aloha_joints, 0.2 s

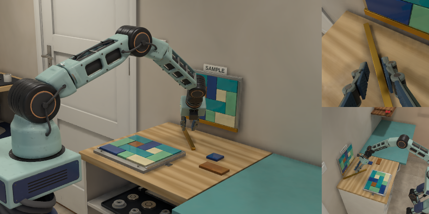R joints 6 63 0 65 -125 -38 -92, 787 59 63, 46 46 -76, 71 -71 0, 28. Torso joints 378. Base. Camera -573 -982 640, 72 63 -28, 66 -75 2
[0.111, 1.101, 0.002, 1.134, -2.181, -0.665, -1.606, 0.20, 0.378, 0.000, 0.000, 0.000]

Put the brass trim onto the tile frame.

[0.096, 1.161, -0.011, 1.034, -2.206, -0.715, -1.587, 0.20, 0.378, 0.000, 0.000, 0.000]
